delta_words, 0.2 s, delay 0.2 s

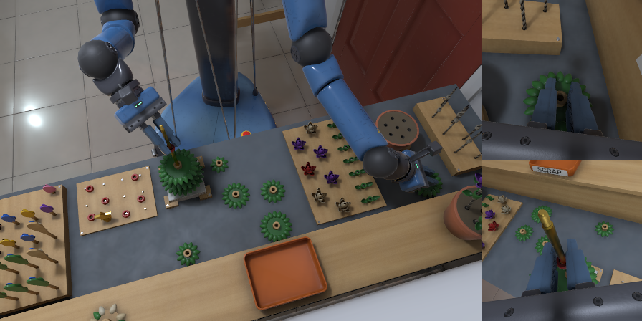R -168 668 362, 57 60 -56, -70 0 -71, 17. L 484 860 361, 80 60 7, 9 0 -100, 18. Base. Camera 883, -2 90 44, 100 2 0

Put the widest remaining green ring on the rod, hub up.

R left 1 down 66 tipaway 0 close 17 L right 0 tipaway 0 close 18 B500500500
